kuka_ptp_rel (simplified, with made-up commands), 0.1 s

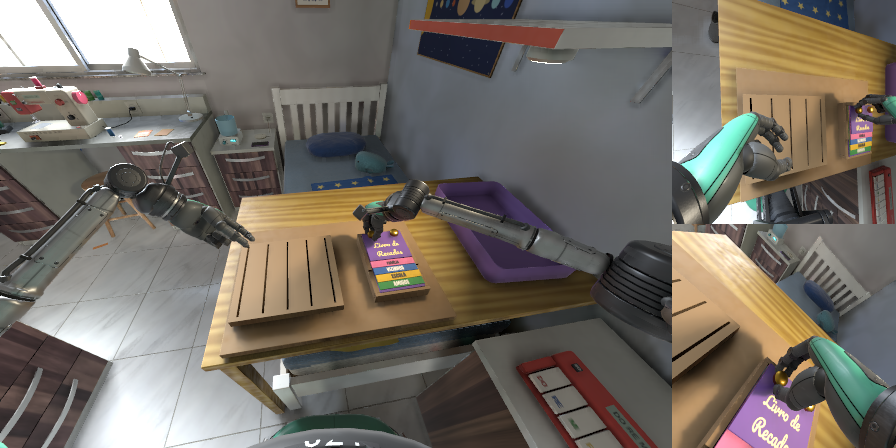R joints 65 43 -77 95 46 -57 44, 559 -123 87, -1 0 -100, 97 26 0, 17, tips 13 31 124, 24 62 126, 6 63 125, -10 43 56, -22 42 51. L joints 31 50 -20 99 88 -87 67, 452 193 187, -38 -81 -45, -67 -9 73, 21, tips 11 -37 124, 21 -80 125, 4 -67 125, -10 -40 66, -22 -39 59. Torso joints 335. Base. Head -2 41. Camera 105 -3 556, 73 -2 -69, -3 -100 0

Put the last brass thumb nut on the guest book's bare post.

R: PTP_REL {A1 -0.22, A2 -2.52, A3 0.15, A4 -0.70, A5 -3.52, A6 -6.41, A7 9.08}
R: GRIP(1.9)
L: PTP_REL {A1 0.03, A2 -0.06, A3 -0.07, A4 -0.11, A5 -0.05, A6 0.01, A7 -0.05}
